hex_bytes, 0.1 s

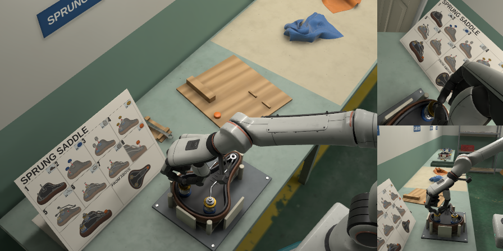R -18 1138 718, -3 100 1, -96 -3 27, 0, tips 24 51 155, 26 80 158, 9 63 106, -14 58 94, -30 56 85. Base. Camera 1256, 0 77 63, 100 1 0

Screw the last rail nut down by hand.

800800800800800800FCC8067E38037FB829804800800800800800800800800800800800800
